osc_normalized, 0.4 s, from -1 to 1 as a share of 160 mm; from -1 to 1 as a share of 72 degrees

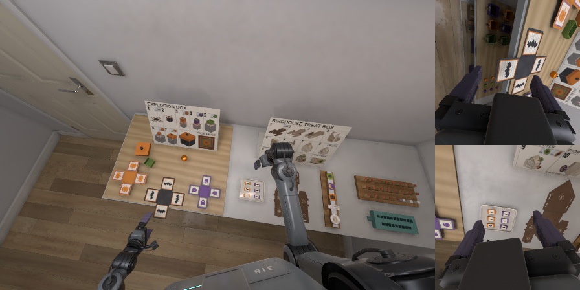R 358 -293 202, 0 0 -100, 0 -100 0, 94. L 205 354 80, 58 -16 -80, 75 -27 60, 94. Base. Camera 215 -11 989, 35 -7 -93, -20 -98 0

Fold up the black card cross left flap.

[0.000, 0.000, 0.000, 0.000, 0.000, 0.000, -1.00, -0.086, -0.105, 0.001, -0.035, -0.017, -0.014, -1.00, 0.000, 0.000, 0.000]
